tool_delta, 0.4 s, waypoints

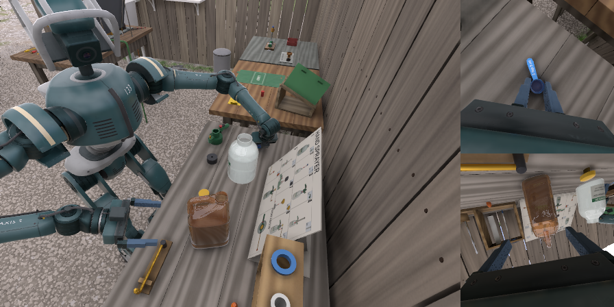R -194 592 350, 96 25 13, -14 0 99, 110. L 164 729 859, -8 87 49, 99 0 17, 26. Base. Camera 746, 2 68 74, 100 -3 0

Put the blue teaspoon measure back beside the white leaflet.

L516512489488500521496
